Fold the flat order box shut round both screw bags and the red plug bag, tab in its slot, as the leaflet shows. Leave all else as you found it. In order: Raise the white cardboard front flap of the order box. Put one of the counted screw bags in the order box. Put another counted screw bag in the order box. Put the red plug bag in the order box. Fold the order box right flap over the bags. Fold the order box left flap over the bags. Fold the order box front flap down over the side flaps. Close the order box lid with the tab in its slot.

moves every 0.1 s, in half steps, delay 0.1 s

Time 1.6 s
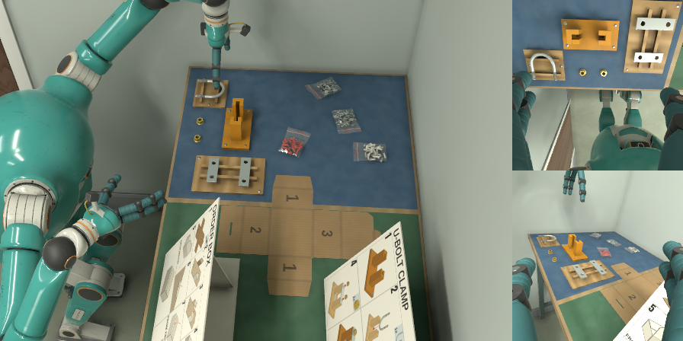C551 R428824495560508580578475443126t500425646i512574647m488574647e359880420 L474817595501600500493500400126t500575645i512426647m488426647e429797643

R500458500e506462502 L500460500e494460494
R500460498e506464502 L500458498e494460494
R500462498e504466502 L500460500e496460496
R500458500e504464502 L500458500e494458496
R500456502e506460502 L500456500e494456494
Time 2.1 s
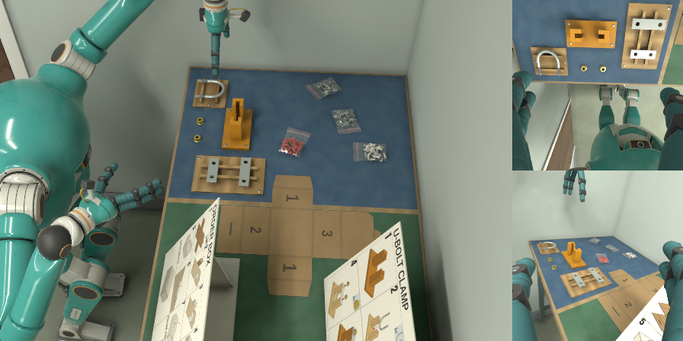C551 R428812494560508580578475443126t500425646i512574647m488574647e360870420 L473806595501600500493500400126t500575645i512426647m488426647e427785641

R498458500e504462502 L500458500e494458496
R498458498e502462504 L498458500e494458496
R500456500e502460504 L498454500500500498500e492456497
R500456500e502460504 L500456500e494456496
R500454500e500458504 L500454500e494456494
